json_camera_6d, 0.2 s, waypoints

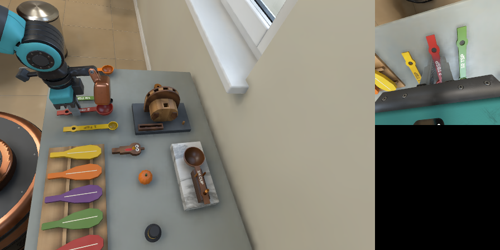R -344 -49 635, -11 54 83, -23 -83 51, 15. Camera 1322, 27 -56 -78
{"arm": {"position": [-0.344, -0.049, 0.635], "rotation": [-0.966, 0.135, -0.220, -0.232, -0.829, 0.509], "gripper": 0.015}}

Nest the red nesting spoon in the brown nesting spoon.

{"arm": {"position": [-0.341, -0.056, 0.626], "rotation": [-0.965, 0.129, -0.228, -0.232, -0.829, 0.509], "gripper": 0.000}}
